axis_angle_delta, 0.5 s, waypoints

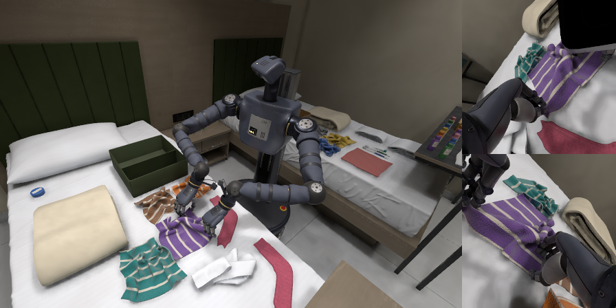R 578 -73 600, 0 0 -100, 100 -6 0, 36, tips 15 21 124, 21 72 125, 4 72 125, -12 73 122, -28 75 109. L 601 98 632, 5 10 -99, -91 41 0, 0, tips 16 -39 125, 22 -51 126, 4 -48 126, -13 -47 122, -27 -49 110. Base. Camera 1055 478 1437, -68 -47 -56, -60 79 7

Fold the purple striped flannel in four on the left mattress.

right position: -0.1 0.0 -1.0; rotation: 0.30 -0.95 0.10 0.1; thumb: 0.0 0.0 -0.1; index: 0.0 0.0 0.0; middle: 0.0 0.0 0.1; ring: 0.0 0.0 0.0; little: 0.0 0.0 0.0
left position: 0.0 0.0 0.0; thumb: 0.5 -4.3 -2.5; index: -0.4 2.5 -1.3; middle: 0.1 1.2 -0.7; ring: 0.0 0.0 0.0; little: 0.0 0.0 0.0
base: 0.0 0.0 0.0
